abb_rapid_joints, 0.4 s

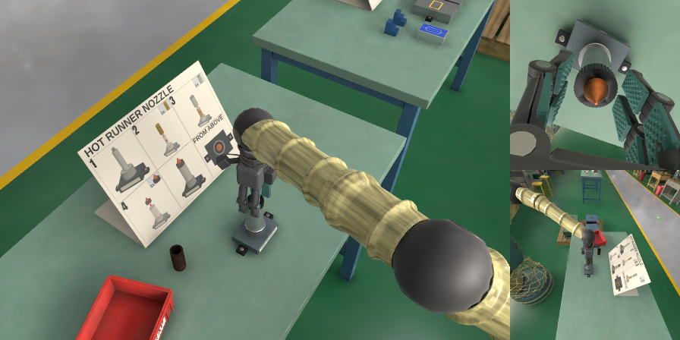R joints 135 -14 -45 89 41 -69 142, 780 -442 150, 0 -1 -100, -15 -99 1, 53. Torso joints 479. Camera 591 240 1067, 18 -63 -75, -96 -27 0
MoveAbsJ [134.9,-14.0,-45.2,88.5,41.5,-68.5,141.6], vmax, fine, tool0;
g_MoveTo 53.3;
Set_torso [478.6];

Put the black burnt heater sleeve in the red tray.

MoveAbsJ [139.7,-8.9,-36.9,88.4,31.7,-64.4,107.4], vmax, fine, tool0;
g_MoveTo 66.3;
